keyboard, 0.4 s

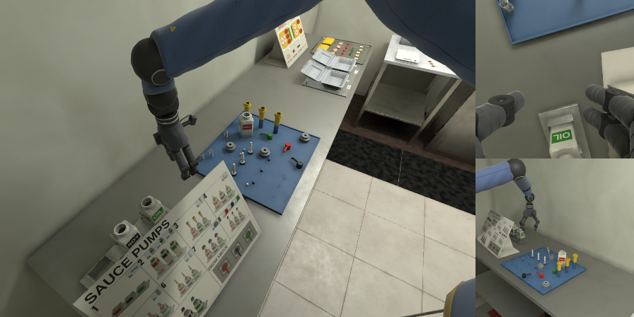R -186 561 484, 0 100 -1, 65 0 -76, 72, tips 0 -48 177, 15 46 178, -15 47 178. Base. Camera 729, 0 74 67, 100 -1 0

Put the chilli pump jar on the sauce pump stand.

> d62 r2 w89 e11
